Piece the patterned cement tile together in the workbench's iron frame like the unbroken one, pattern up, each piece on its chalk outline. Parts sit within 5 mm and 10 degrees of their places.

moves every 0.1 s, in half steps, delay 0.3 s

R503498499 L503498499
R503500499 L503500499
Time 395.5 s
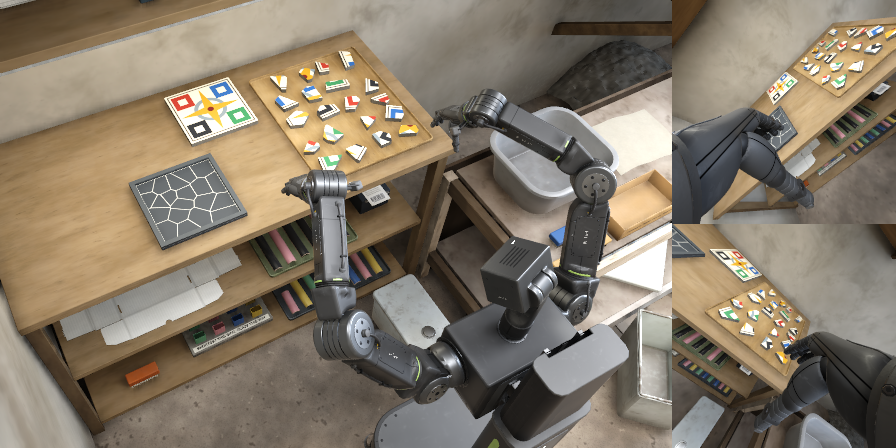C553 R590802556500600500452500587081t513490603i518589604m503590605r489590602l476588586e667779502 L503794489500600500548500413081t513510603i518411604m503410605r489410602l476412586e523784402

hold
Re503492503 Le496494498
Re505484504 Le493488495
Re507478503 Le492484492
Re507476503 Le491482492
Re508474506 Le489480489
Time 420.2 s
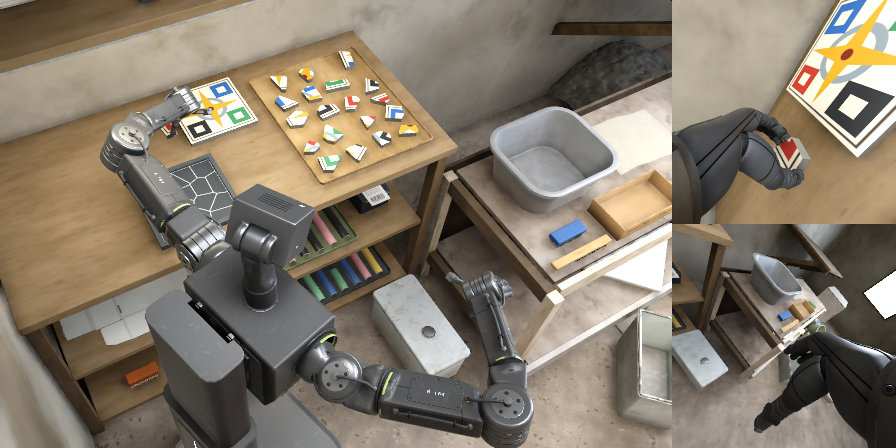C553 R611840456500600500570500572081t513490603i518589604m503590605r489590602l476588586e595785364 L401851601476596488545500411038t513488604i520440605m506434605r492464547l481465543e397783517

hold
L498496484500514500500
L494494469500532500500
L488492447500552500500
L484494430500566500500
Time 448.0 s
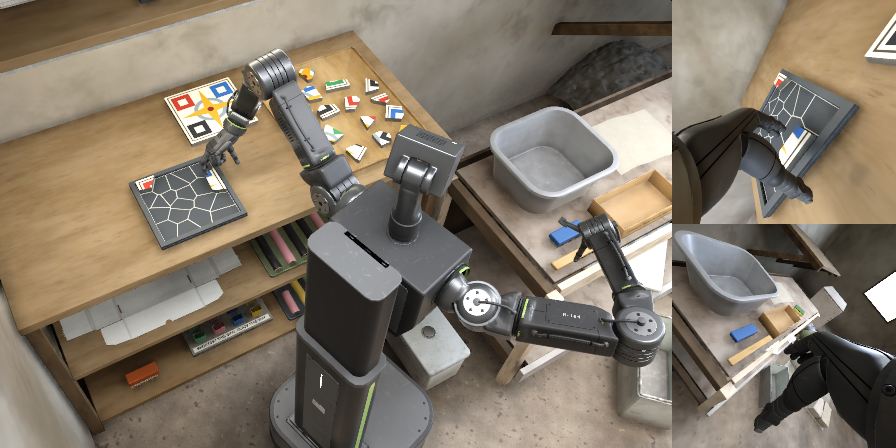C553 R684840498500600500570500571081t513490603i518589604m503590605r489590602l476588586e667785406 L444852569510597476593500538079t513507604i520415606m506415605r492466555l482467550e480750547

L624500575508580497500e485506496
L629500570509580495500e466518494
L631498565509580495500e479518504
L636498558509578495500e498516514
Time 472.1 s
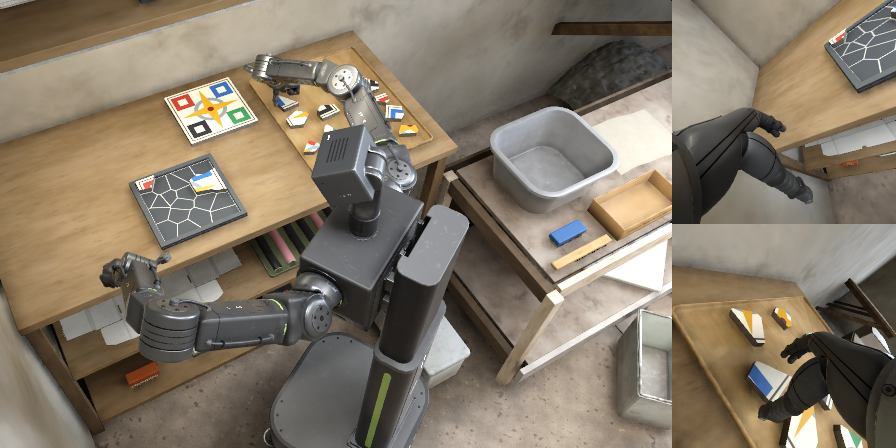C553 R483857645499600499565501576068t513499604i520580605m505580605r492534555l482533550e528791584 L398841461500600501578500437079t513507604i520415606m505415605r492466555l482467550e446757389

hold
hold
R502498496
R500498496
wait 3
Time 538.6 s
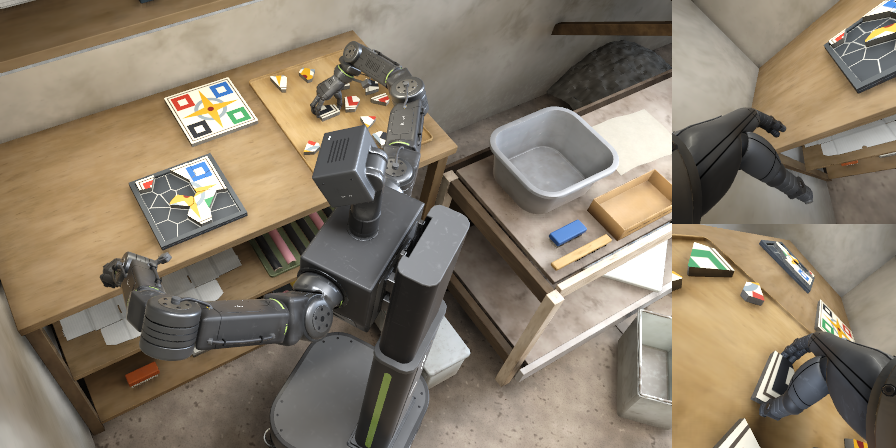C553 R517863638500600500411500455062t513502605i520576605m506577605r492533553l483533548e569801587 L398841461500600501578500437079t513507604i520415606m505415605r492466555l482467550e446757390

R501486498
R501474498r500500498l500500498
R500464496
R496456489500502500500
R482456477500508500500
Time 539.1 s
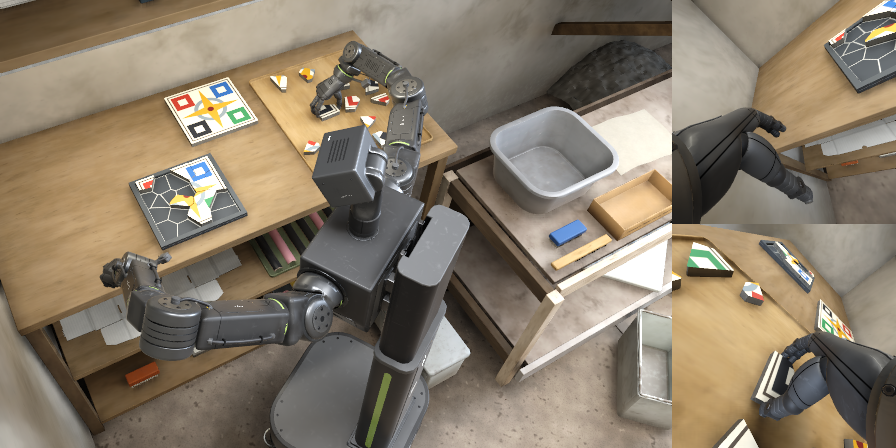C553 R517862638500600500411500455062t513502605i520576605m506577605r492533550l482533545e569801587 L398841461500600500578500437079t513507604i520415606m505415605r492466555l482467550e446757390

R466462462500514500500r500501499l500501499
R448470439500524500500
R430478420500530500500
R412484401502536501500
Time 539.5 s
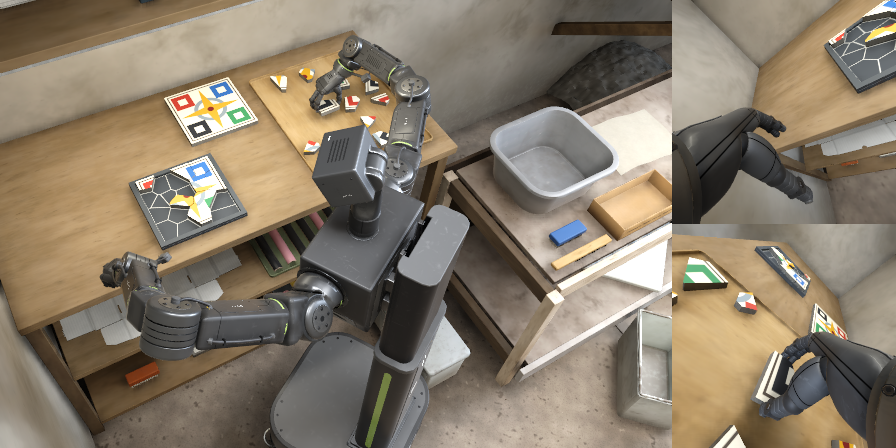C553 R516855636500600500410500457062t513502605i520576605m506577605r492533549l482533544e572799587 L398841462500600500578500437079t513507604i520415606m505415605r492466555l482467550e446757390

R401492390499542502500i500493500r500501499l500501500
R396496383499544502500
R396498382499544502500
R396498382501544503500
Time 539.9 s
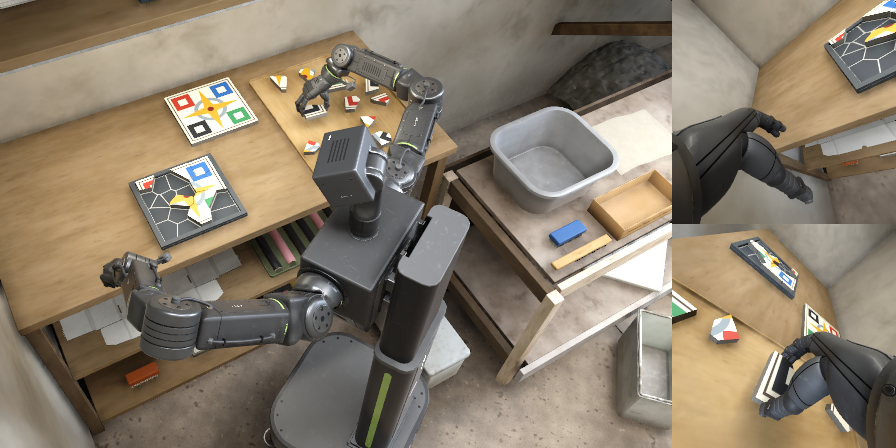C553 R504852624501600500404501473062t513502605i520576605m505577605r492534548l482534543e580799584 L398840461500600500578500437079t513507604i520415606m505415605r492466555l482467550e446756390

R394498381501544503500r499501500e442484519 Le501500503
R394496381498544504500e417474521
R396494383498544504500
R397496384499544502500
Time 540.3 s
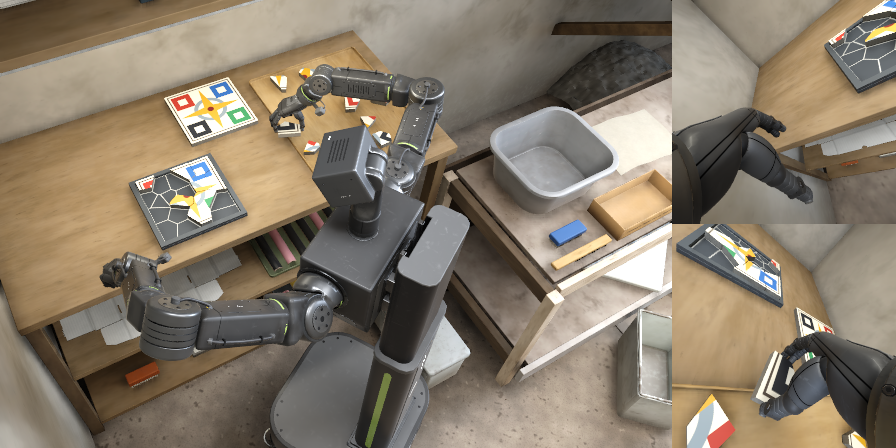C553 R485851603502600501400502501062t513502605i520576605m506577605r492535547l482535543e579799585 L398841461500600500578500437079t513507604i520415606m505415605r492466555l482467550e446756390

R397498384499546502500
R396498383499546502500
R396498383499546502500e329480477
R397498384501546503500e327486461
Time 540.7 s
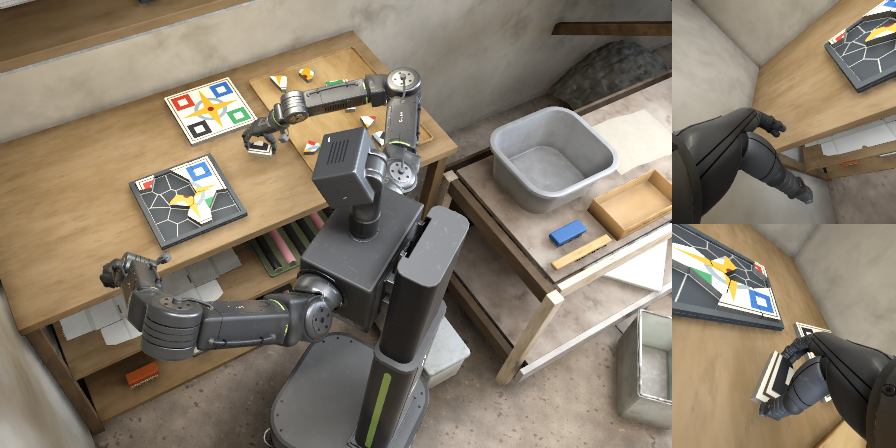C553 R466851582501600500404501528062t513502605i520576605m506577605r491536547l482535543e562794588 L398841461500600500578500437079t513507604i520415606m505415605r492466555l482467550e446757390

R397498384501544503500e323468435
R398498382499544502500e326446408
R397498384499544502500e331428375
R397502384502544501500e343432348
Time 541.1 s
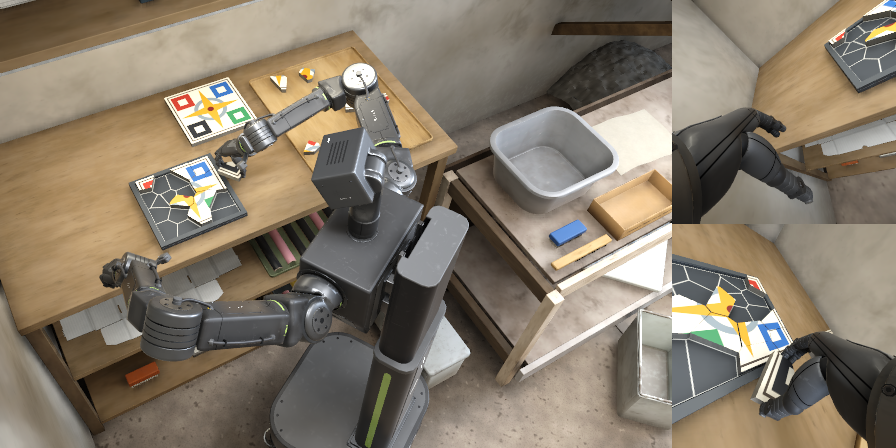C553 R447851561501600500416501554062t513502605i520576605m506577605r491536547l482535543e532790585 L398841461500600500578500437079t513507604i520415606m505415605r492466555l482467550e447757390

R398504387501544503500e363470343
R407508393501540503500
R418514406499536502500
R438514426499528502500e440558407
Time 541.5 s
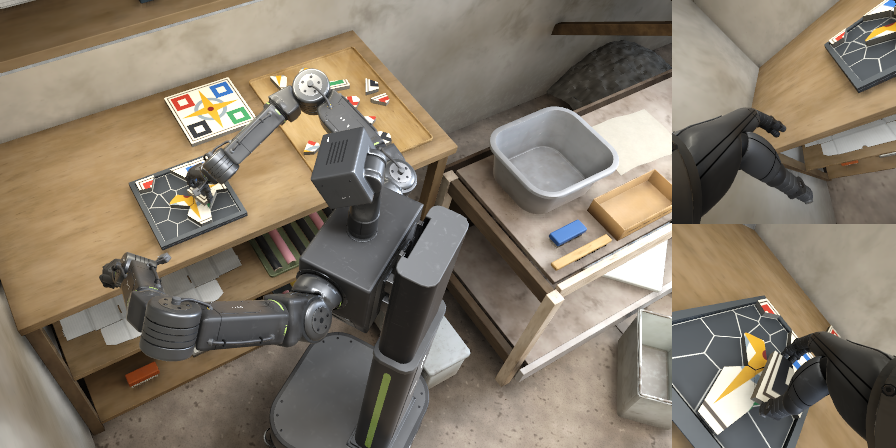C553 R428852540501600500434501575062t513502605i520576605m506577605r491536547l482535543e501780565 L398841461500600501578500437079t513507604i520415606m505415605r492466555l482467550e446757390

R457512447499520502500e459548428
R478508471e478526456
Re490510478
hold
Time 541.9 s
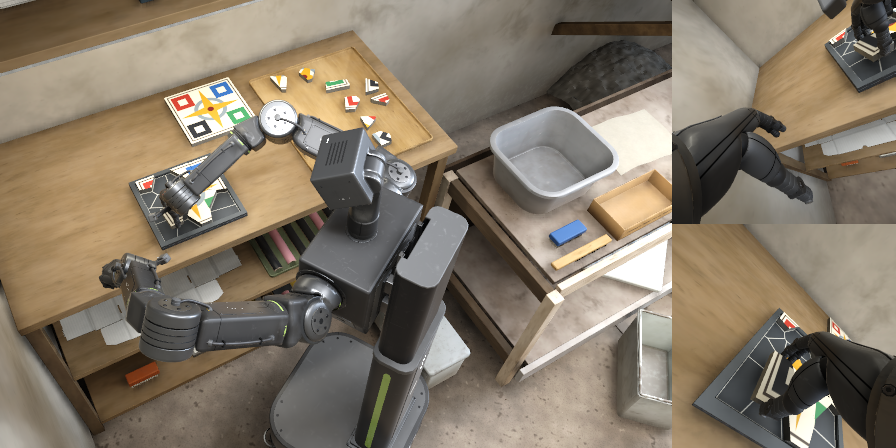C553 R413854523501600500453500588062t513502605i520576605m506577605r491536547l482535543e484784541 L398841461500600501578500437079t513507604i520415606m505415605r492466555l482467550e446756390

hold
hold
hold
hold
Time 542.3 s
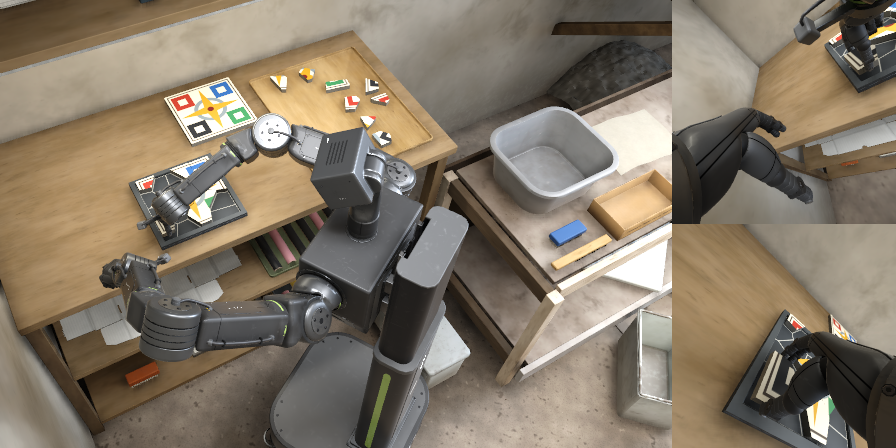C553 R409855519500600500457500590062t513502605i520576605m506577605r491536547l482535543e482787536 L398841461500600501578500437079t513507604i520415606m505415605r492466555l482467550e446756390

hold
R506502501500504500500
R508506501498506499500
R506510501498506499500
R504514500
R504518500
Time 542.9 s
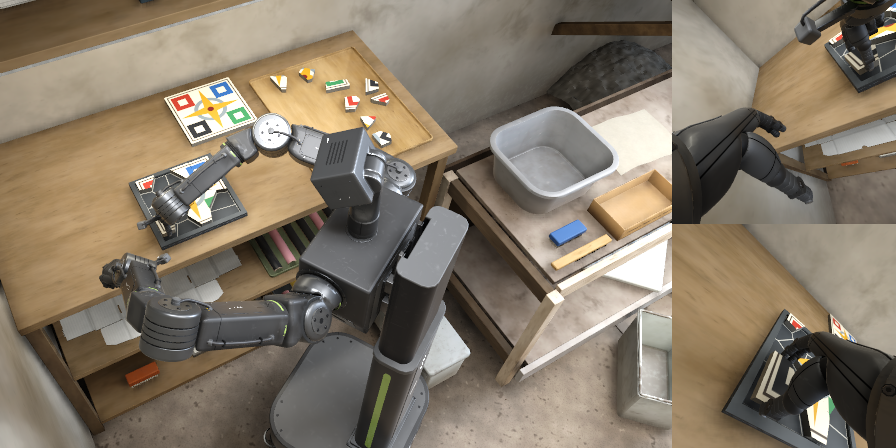C553 R410856519500600500458500591062t513502605i520576605m506577605r491536547l482535543e482787536 L398841461501600501578500437079t513507604i520415606m505415605r492466555l482467550e446756390

R504520502
R504516502
R504510502
hold
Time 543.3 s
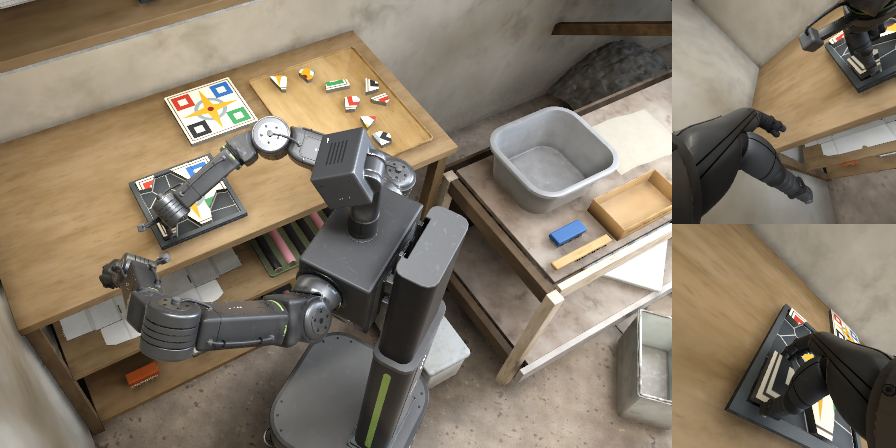C553 R410859519501600499460501592062t513502605i520576605m506577605r491536547l482535543e481789536 L398841461501600501578500437079t513507604i520415606m505415605r492466555l482467550e446756390

hold
R503500499t500511500i500495500m500494500
Rt500504500i500498500m500498500
Rt500499500i500501500m500501500
Rt500499500i500501500m500501500
Rt500498500i500502500m500502500
R504500502t500498500i500503500m500503500
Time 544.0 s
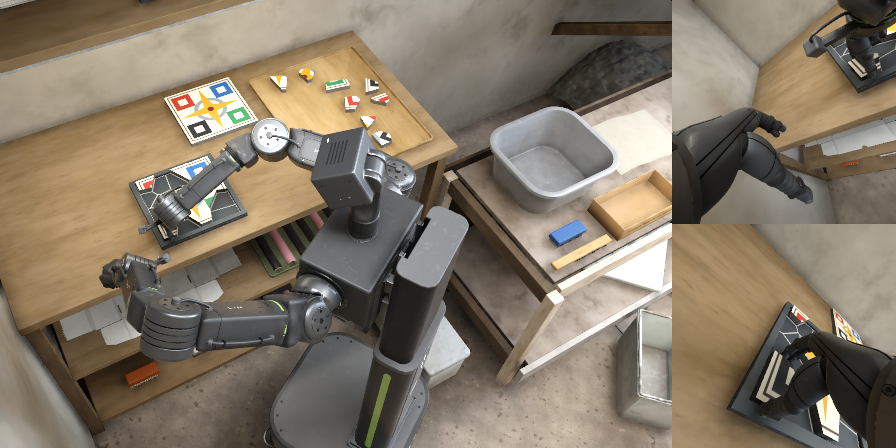C553 R410861519501600499460501592063t513501605i520576605m506578605r491536547l482535543e481791535 L398841461500600501578500437079t513507604i520415606m505415605r492466555l482467550e446756390

Rt500497500i500504500m500503500
Rt500497500
Rt500497500i500501500
Rm500501500
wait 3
R502496501
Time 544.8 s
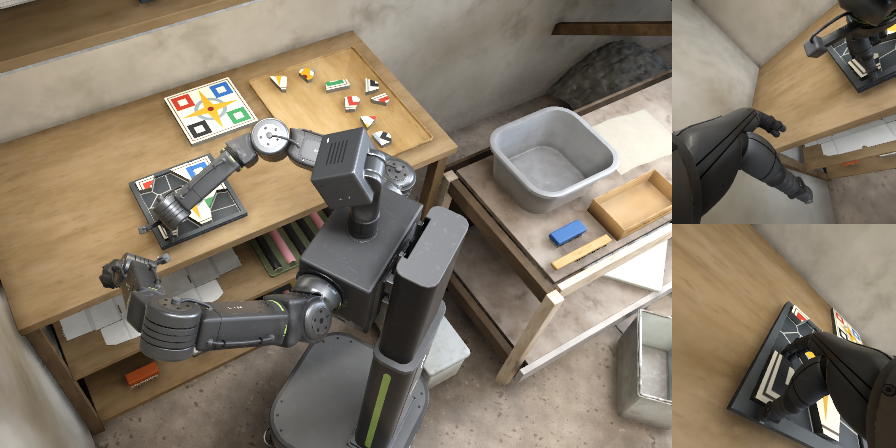C553 R410861519501600499460501592073t513496605i520581605m506582605r491536547l482535543e481791536 L398841461500600501578500437079t513507604i520415606m505415605r492466555l482467550e446756390

R502494501
R502486501
R504478502t500501500i500502500r500500501l500500501
R506470502r500499504l500499503
R509466508i500501500r500499503e505474504
R519468521502500501500r500499505l501499504e513464516
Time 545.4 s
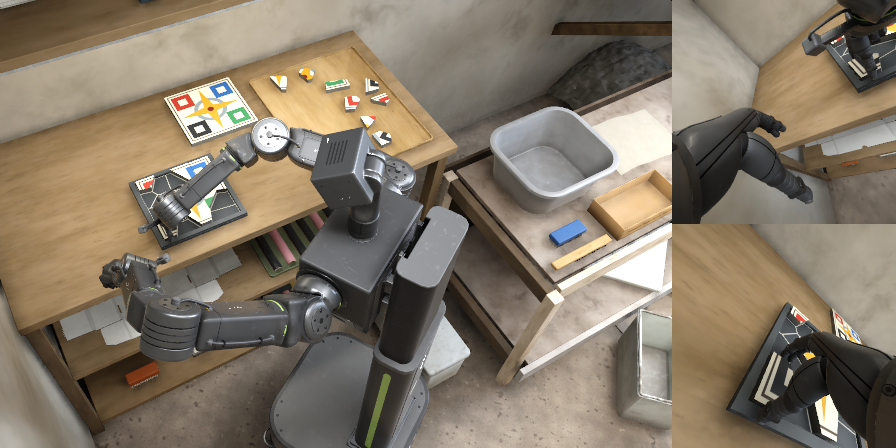C553 R410860519501600499460501592073t513496605i520581605m506582605r491536547l482535543e481790536 L398841461501600501578500437079t513507604i520415606m505415605r492466555l482467550e446756390

R534472538r500499504l501499503e522462535
R551478563502502501500r500499504l501499503e535446550
R566482585r500500502e547432557
R581488605500504500500r500500502e560434569
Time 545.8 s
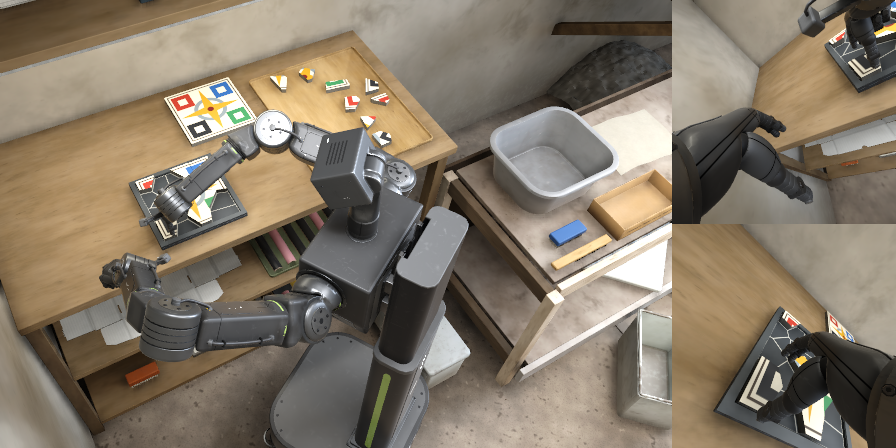C553 R412854521500600500460500592073t513497605i520582605m506582605r491534552l482534547e483786537 L398841461501600501578500437079t513507604i520415606m505415605r492466555l482467550e446756390

R592494616l500500501e573448584
R598498622e582466592
R599500623500504500500e590478591
R599500623e598494592
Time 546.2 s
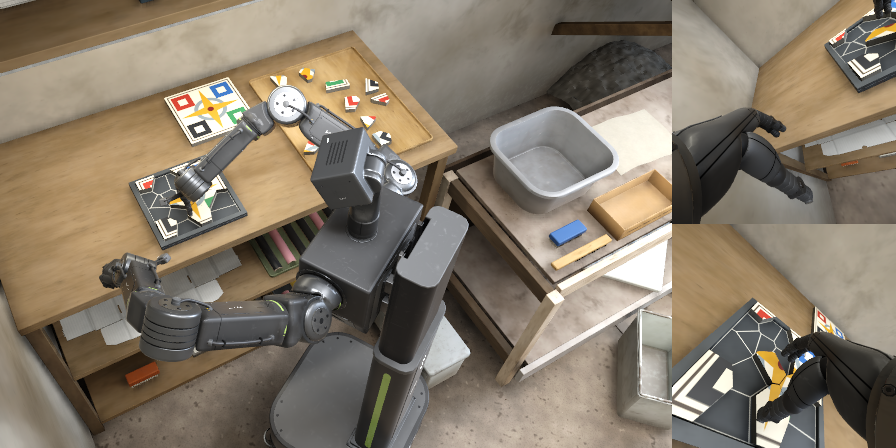C553 R424852537499600500461500592073t513497605i520582605m506582605r491534555l482533549e490774548 L398841461501600501577500437079t513507604i520415606m505415605r492466555l482467550e446756390

R598500622501504498500e604500586
R598500622e608504577
R598500622499504497500e616518574
R596500622e625532569 Le496506498
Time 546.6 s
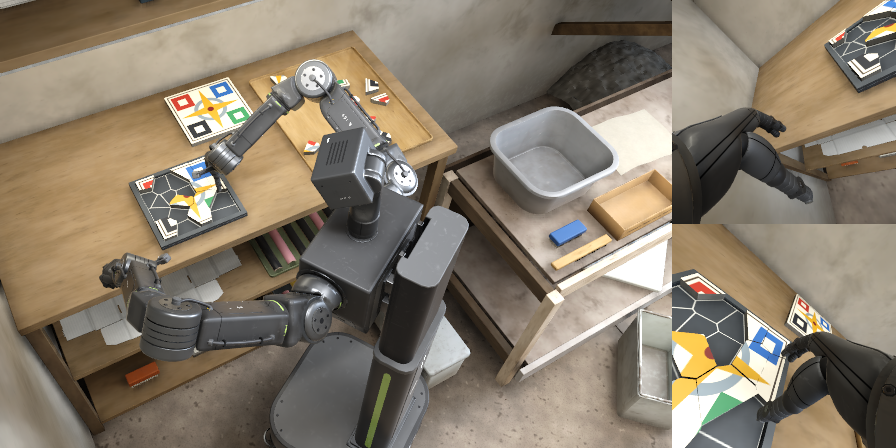C553 R441852559499600500463500593073t513497605i520582605m506582605r491534556l482533550e507769565 L398841461501600501577500437079t513507604i520415606m505415605r492466555l482467550e446757390

R596500622500504500500e631558565
R596500622e637562552
R598500622502504501500e634568538
R598500621e625572523
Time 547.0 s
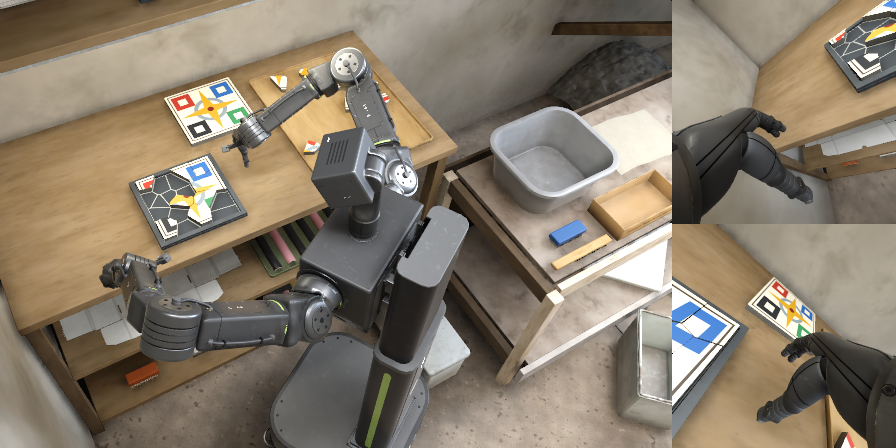C553 R458852582500600499464501593073t513497605i520582605m506582605r491534556l482533550e528772579 L398841461501600501578500437079t513507604i520415606m505415605r492466555l482467550e446757390

R598500621501504498500e619576512
R598500622501504498500
R598500622503504499500
R597500620502504501500
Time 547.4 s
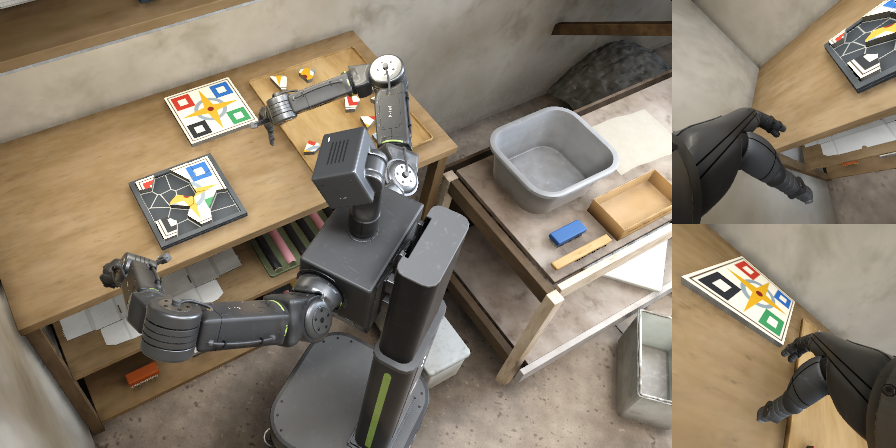C553 R475852604499600499466500594073t513497605i520582605m506582605r491534556l482533550e554784587 L398841461500600501578500437079t513507604i520415606m505415605r492466555l482467550e446757390

R597500620502504501500
R597498620
R597500620503504499500
R595504619
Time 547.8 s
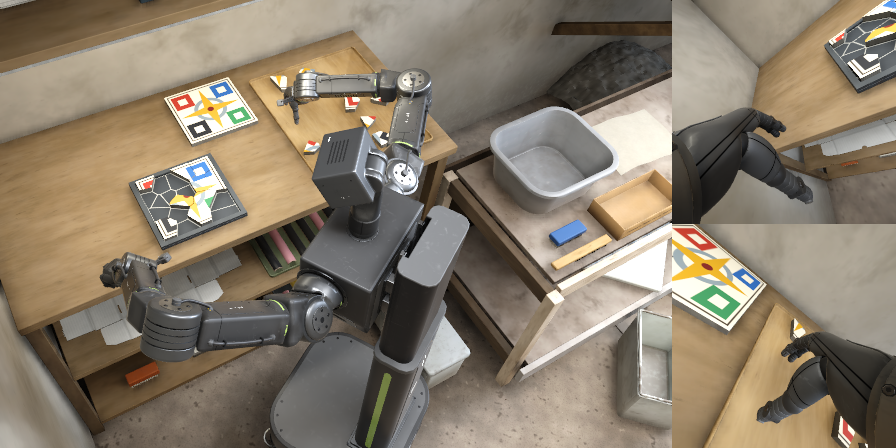C553 R492852627500600499468501595073t513497605i520582605m506582605r491534556l482533550e571794587 L398841461500600501578500437079t513507604i520415606m505415605r492466555l482467550e446757390

R593510618502504501500
R583516610
R574518597502504501500
R557518575
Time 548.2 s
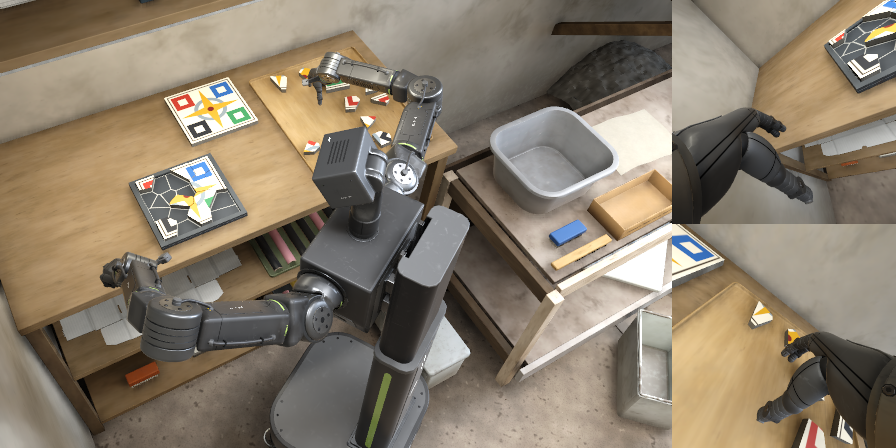C553 R509853649500600499470501595073t513497605i520582605m506582605r491534556l482533550e579798585 L398841461500600501578500437079t513507604i520415606m505415605r492466555l482467550e446757390

R540514554
R520506528
R508500512
hold
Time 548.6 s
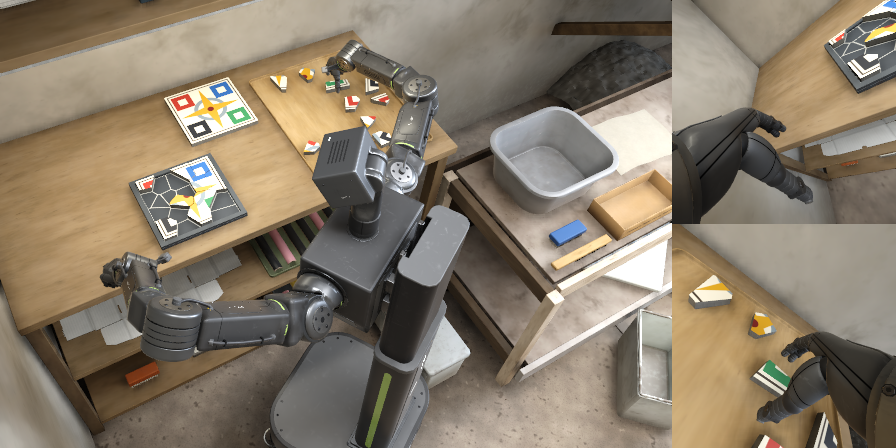C553 R522857666499600499472501596073t513497605i520582605m506582605r491534556l482533550e576798586 L398841462500600501578500437079t513507604i520415606m505415605r492466555l482467550e446757390

hold
hold
hold
hold
R498498495
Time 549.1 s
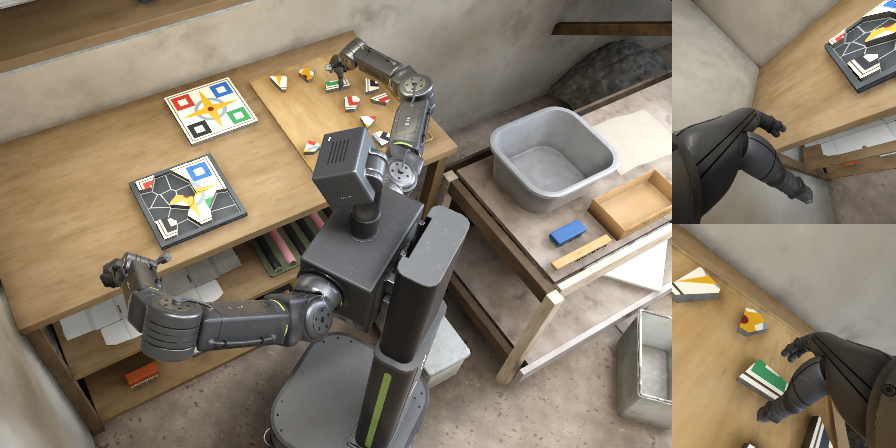C553 R524857669499600500472500596073t513497605i520582605m506582605r491534556l482533550e574798586 L398841461500600501578500437079t513507604i520415606m505415605r492466555l482467550e446757390

hold
R498498495
hold
hold
hold
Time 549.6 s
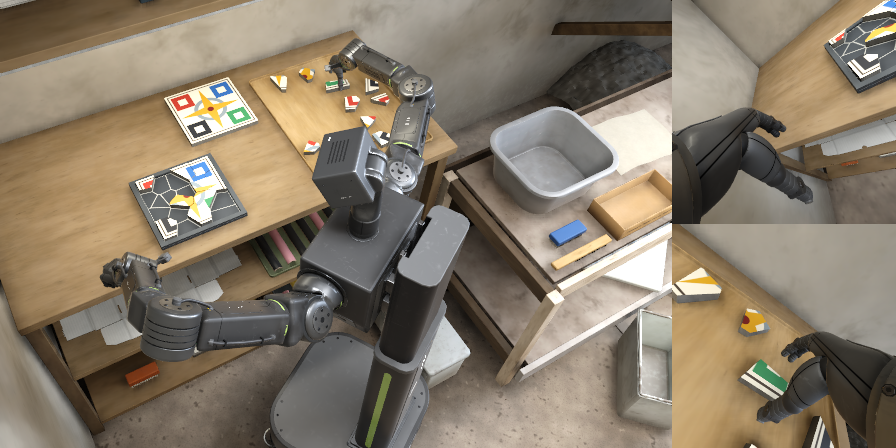C553 R524857669500600500472500596073t513497605i520582605m506582605r491534556l482533550e574798586 L398841461500600501578500437079t513507604i520415606m505415605r492466555l482467550e446757390

R502498496t500504500i500494500m500495500
R502500496
R502502496t499504500i500494500m500495500
R501504498t499504500i500494500m500495500
R501504498t500504500i500494500m500495500
Rt500504500i500494500m500495500
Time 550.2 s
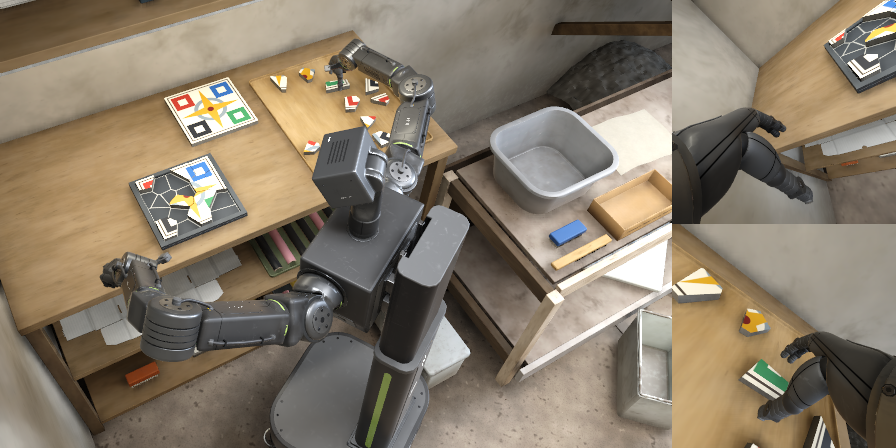C553 R524857668499600500472500596066t513500605i520578605m506579605r491534556l482533550e574798586 L398841461500600501578500437079t513507604i520415606m505415605r492466555l482467550e446757390

R502502496t500504500i500494500m500495500
R502502496501500498500t500504500i500494500m500495500
R502504496t500504500i500495500m500495500
R499504497t500504500i500495500m500495500
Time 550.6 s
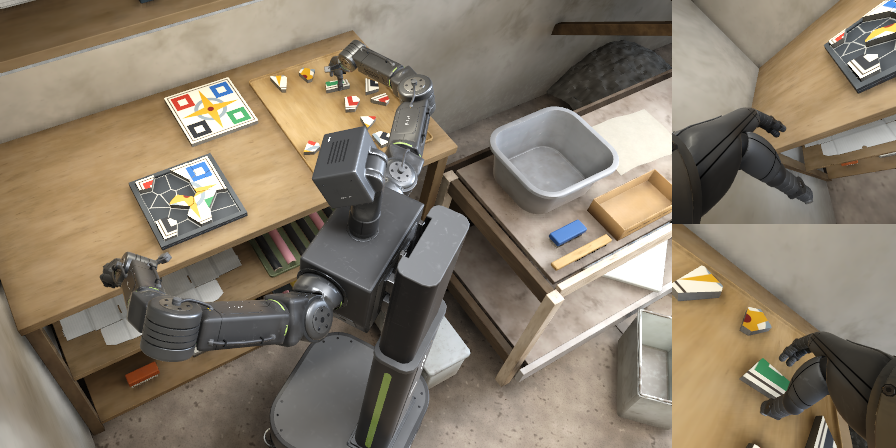C553 R524859669500600500472500596055t513504605i520571605m506573605r491534556l482533550e574798586 L398841461500600501578500437079t513507604i520415606m505415605r492466555l482467550e446757390

R501510498t500504500i500495500m500495500
R501514498t500504500i500495500m500495500
R502514496t500504500i500495500m500495500
R502510496t500504500i500501500m500495500
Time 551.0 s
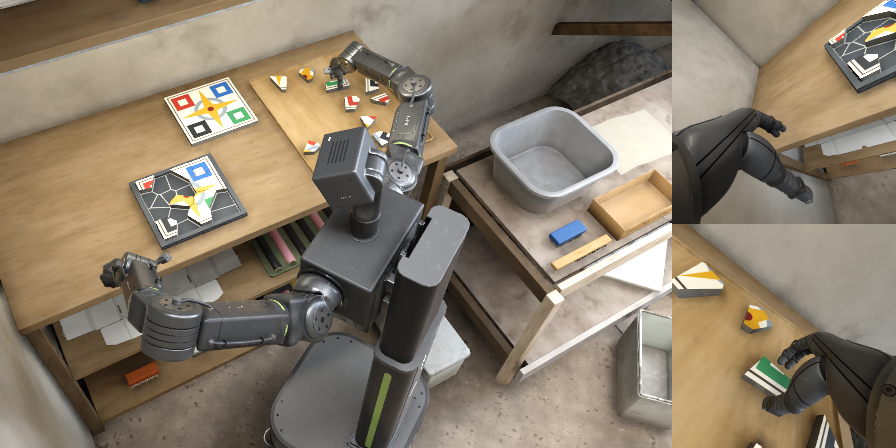C553 R524860668500600500472500596045t513508605i520565605m506567605r491534556l482533550e574798586 L398841461500600501578500437079t513507604i520415606m505415605r492466555l482467550e446757390

Rt500505500i500501500m500495500
Rt500505500m500495500
Rt500502500m500495500
Rt500505499i499497500m500498499r500500499
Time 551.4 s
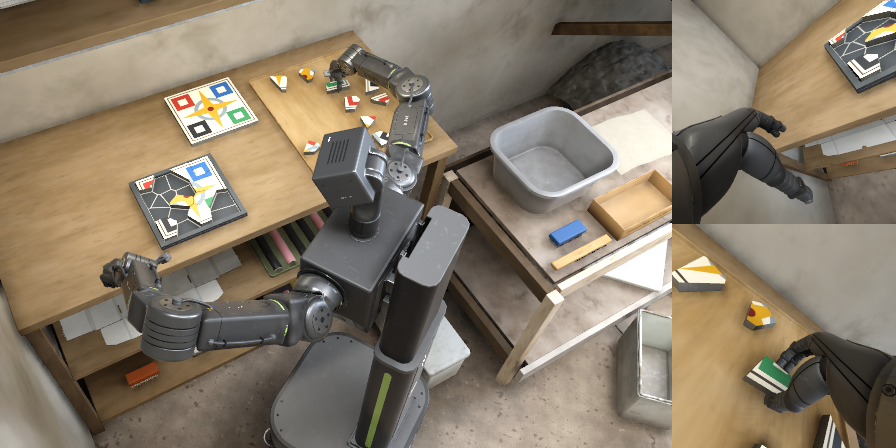C553 R524862668500600500472500596035t513513605i520560605m506561605r491534556l482533550e573799587 L398841461500600501578500437079t513507604i520415606m505415605r492466555l482467550e446757390

Rt501511498i499495499m499496498r500500497l500500498
Rt501517496i499493498m499494497l501500498
Rt501515497
R501496498t501515497i500493499m500491498r500500498l501501498
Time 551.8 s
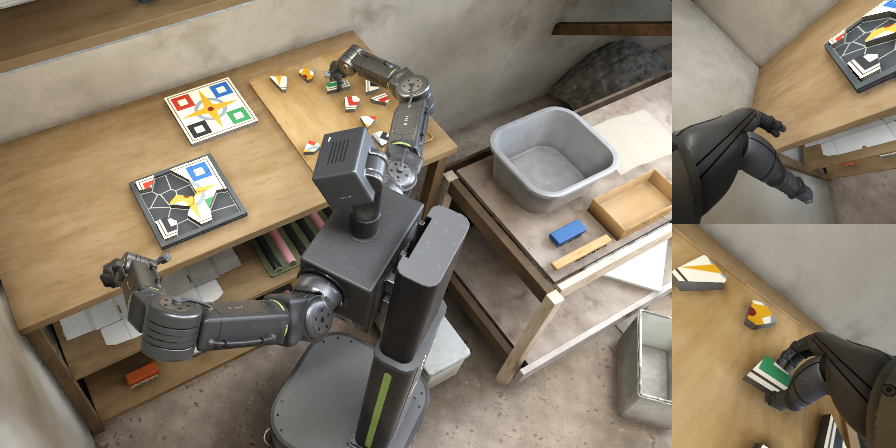C553 R524862668500600500472500596032t513515605i520561605m506558606r491534556l482533550e573799587 L398841461500600501578500437079t513507604i520415606m505415605r492466555l482467550e446757390

Rr500500498
Rt500515497r500500498l500500498
Rm500492497r500500498l500500498
R501496498
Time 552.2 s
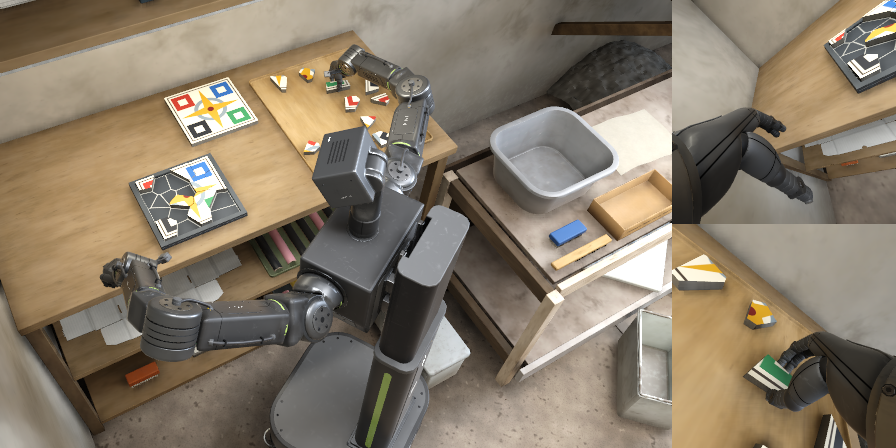C553 R524863668500600500472500596029t513517604i520559605m505559605r491534552l482533547e573799587 L398841461500600500578500437079t513507604i520415606m505415605r492466555l482467550e446757390

R501486498r500500498l500501498
R500474496
R499462493
R496456489r500501498l500501499
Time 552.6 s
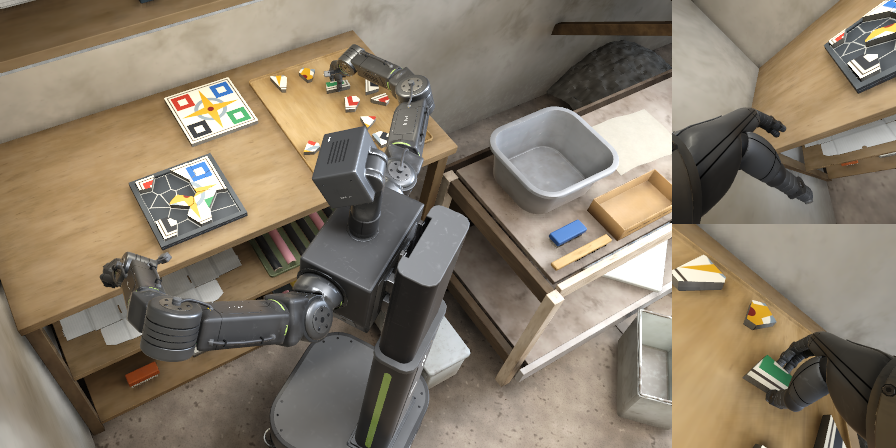C553 R524862668500600500472500596029t513517604i520559605m506558605r492534550l482533545e573799587 L398841461500600501578500437079t513507604i520415606m505415605r492466555l482467550e446757390

R487456475
R477462457
R462470431500498500500
R447478410500496500500
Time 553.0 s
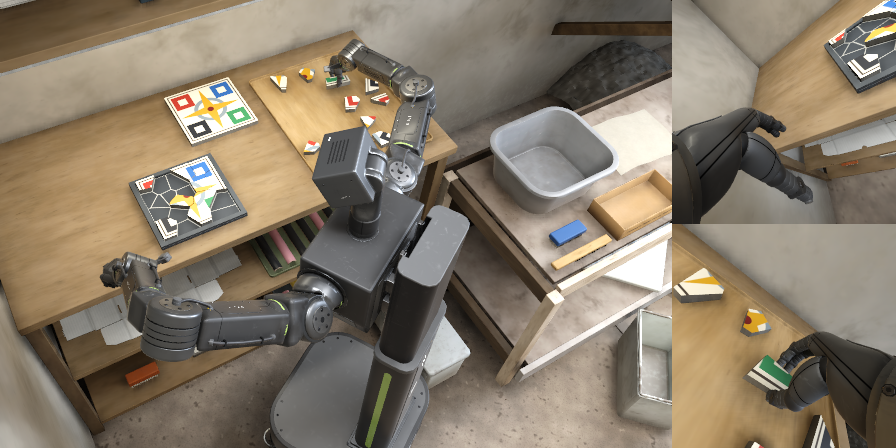C553 R523856668500600500472500596029t513517604i520559605m506558605r492534548l482535544e575798586 L398841461500600501578500437079t513507604i520415606m505415605r492466555l482467550e446757390

R436486390500494500500t501515497r500501499l500500499
R428492378
R425496370497494501500
R424498367497494501500
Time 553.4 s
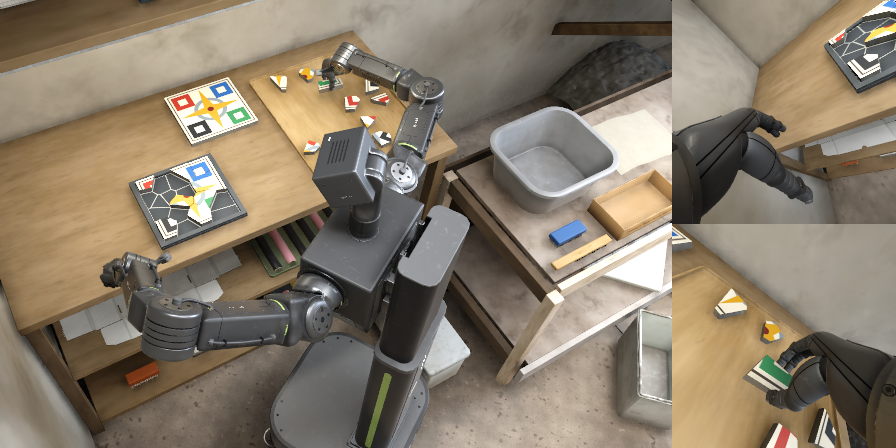C553 R516851655500600501470500596029t513517604i520559605m506558605r492535548l482535543e580798584 L398841461500600500578500437079t513507604i520415606m505415605r492466555l482467550e446757390

R424500367
R424500367498494499500e464484513 Le499500502
R424500367498494499500e452478516
R424498367498494499500e436474518
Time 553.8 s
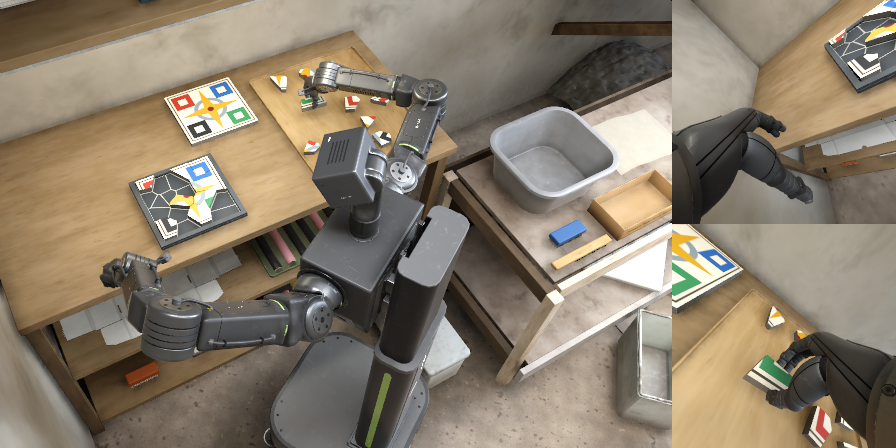C553 R503851632500600501467499595029t513517604i520559605m506558605r492536547l481535542e582799584 L398841461500600500578500437079t513507604i520415606m505415605r492466555l482467550e446757390

R424498367497494501500e425472518
R424500367497494501500
R424500367498494499500
R424500367498494499500e380458505
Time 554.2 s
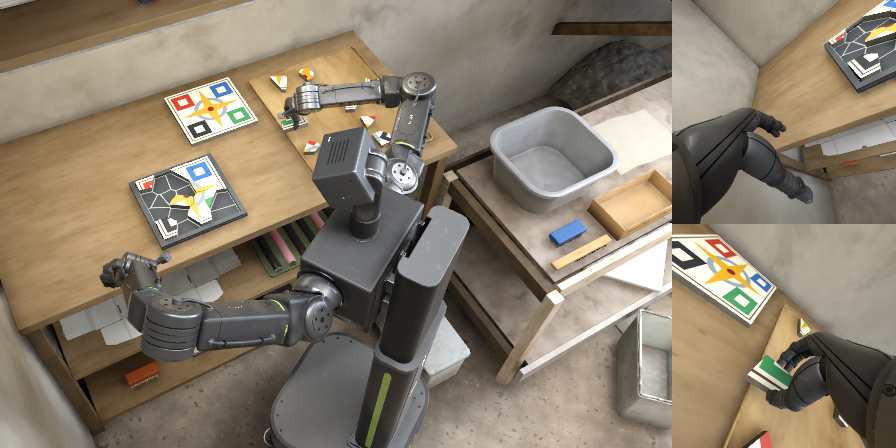C553 R489851609500600501465499593029t513517604i520559605m506558605r492536547l481535542e575796586 L398841461500600500578500437079t513507604i520415606m505415605r492466555l482467550e446757390

R424500367498494499500e366440493
R425500370e357428478
R425498370500496500500e350426459
R425498370500494500500e350422440
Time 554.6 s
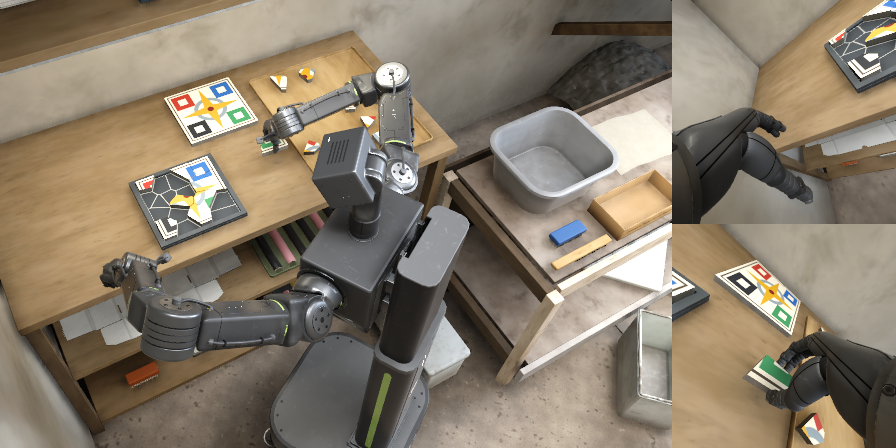C553 R475851585500600500461500592029t513517604i520559605m506558605r492536547l481535542e557790588 L398841461500600500578500437079t513507604i520415606m505415605r492466555l482467550e446757390

R425502370497494501500e348416413
R428508373497494501500e355420392
R435512383e374448394
R443514395500496500500e397470401
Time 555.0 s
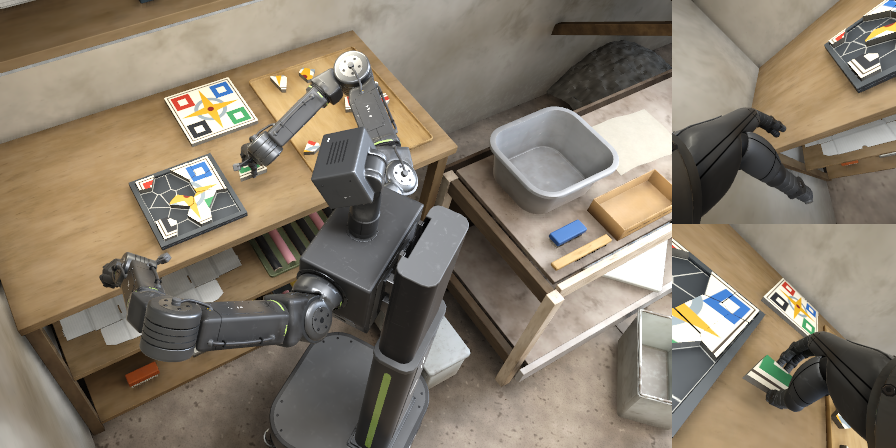C553 R461851562500600501458499591029t513517604i520559605m506558605r492536547l481535542e530777582 L398841461500600500578500437079t513507604i520415606m505415605r492466555l482467550e446757390

R455514418500496500500e424490424
R469510441e449500447
R484506467e473506476
Re489504491
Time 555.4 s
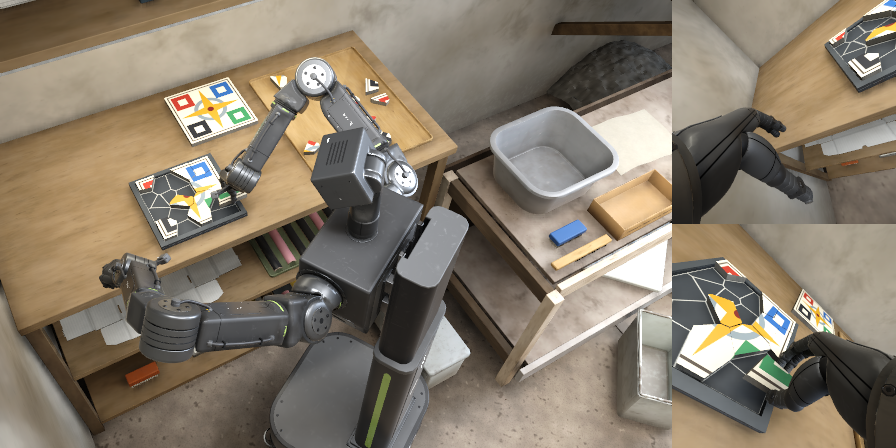C553 R449854541501600500456500590029t513517604i520559605m506558605r492536547l481535542e507766563 L398841461500600501578500437079t513507604i520415606m505415605r492466555l482467550e446757390

hold
hold
R502498501
hold
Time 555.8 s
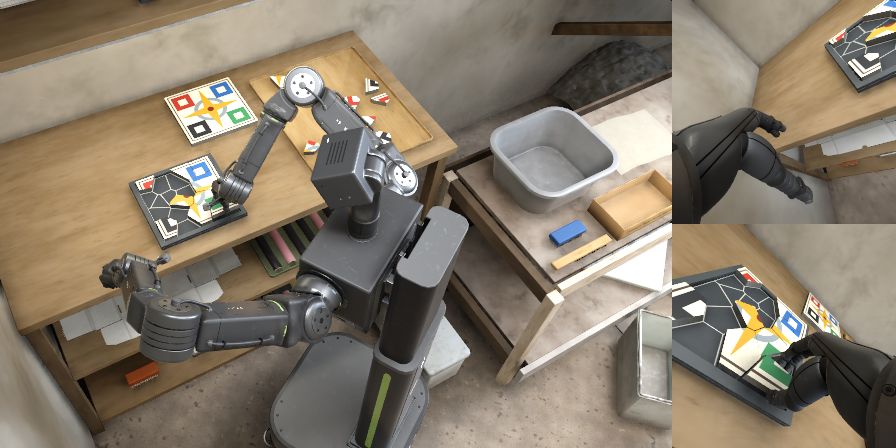C553 R446855535501600500456500590029t513517604i520559605m506558605r492536547l481535542e500766556 L398841461500600501578500437079t513507604i520415606m505415605r492466555l482467550e446757390

hold
R503498503
R505498504
R505498504
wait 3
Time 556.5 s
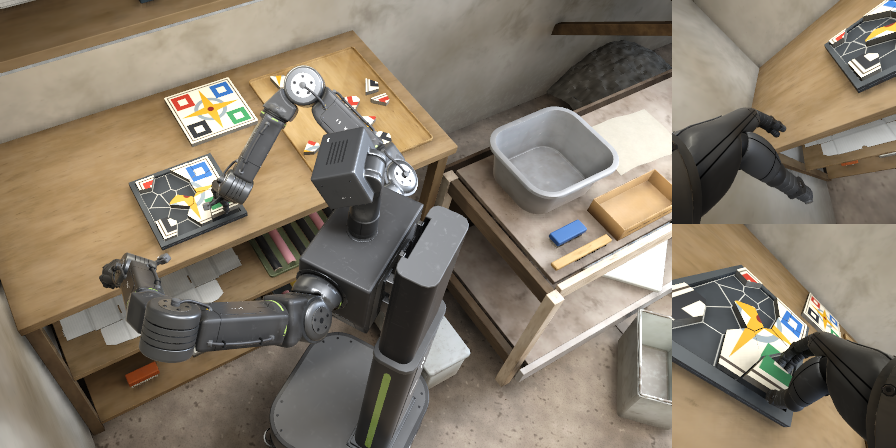C553 R446855535500600500456500590029t513517604i520559605m506558605r492536547l481535542e500766556 L398841461501600501578500437079t513507604i520415606m505415605r492466555l482467550e446757390

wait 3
R502504501
R501508503498502499500
R503514503
R504514502
R502514501500502500500t502515497i498493499m499491497r500501500
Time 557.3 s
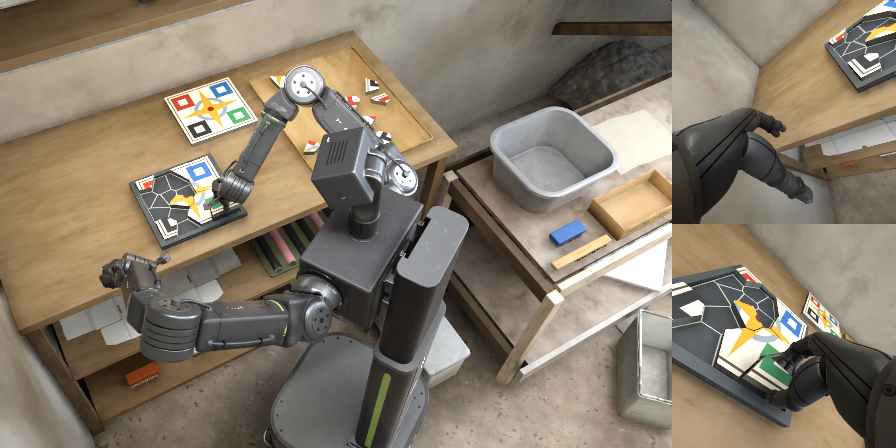C553 R446855535500600500456500590029t513517604i520559605m506558605r492536547l481535542e500766556 L398841461500600501578500437079t513507604i520415606m505415605r492466555l482467550e446757390

R500510500
R500510500
R503512499
R503512499
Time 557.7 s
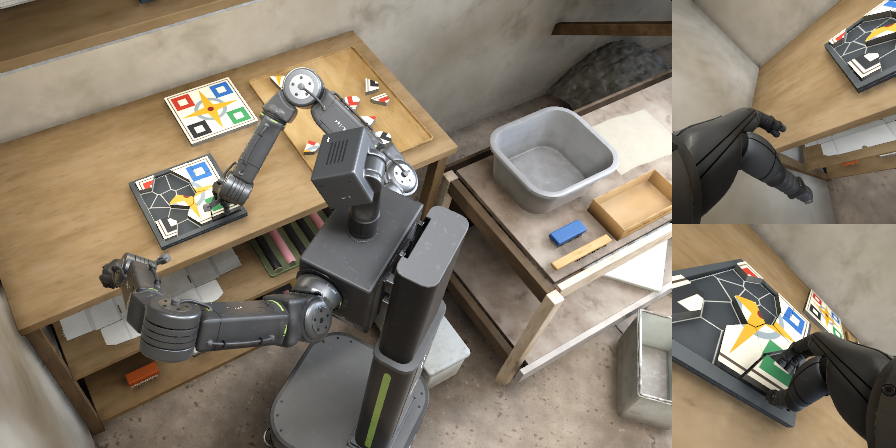C553 R446858536501600500457501590029t513517604i520559605m506558605r492536547l481535542e499768557 L398841461501600501578500437079t513507604i520415606m505415605r492466555l482467550e446757390

hold
R502504501
hold
hold
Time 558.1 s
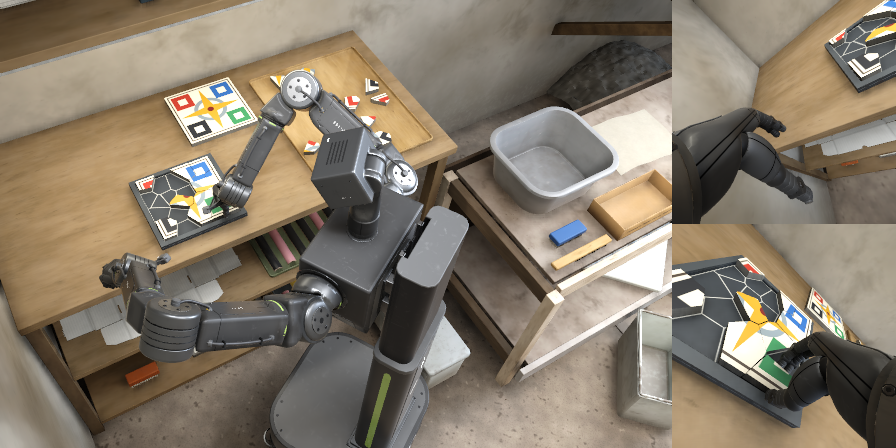C553 R446860536501600500457501590029t514517605i519559606m505558605r492536547l481535542e498770556 L398841461500600501578500437079t513507604i520415606m505415605r492466555l482467550e446757390

Rt500508499i500497499m500496499
Rt501500500i500500501m500499500
Rt500499500i500501500m500501500
Rt500498500i500501500m500501500
Rt500497500i500502499m500502499
